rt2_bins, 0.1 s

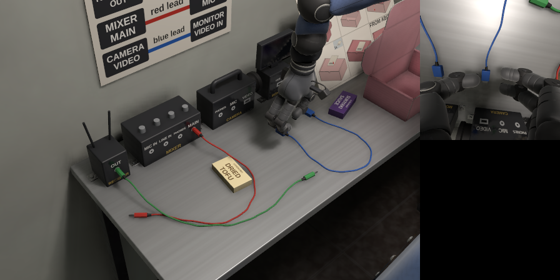R 721 -220 61, 7 3 -100, -29 96 1, 33, tips 0 -29 159, 15 27 160, -15 27 160. Base. Camera -38 434 903, 64 -35 -68, -48 -88 0

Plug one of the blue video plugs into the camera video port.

0 128 127 128 127 130 128 200 128 128 128 128 128 128 128 128 128 128 128 128
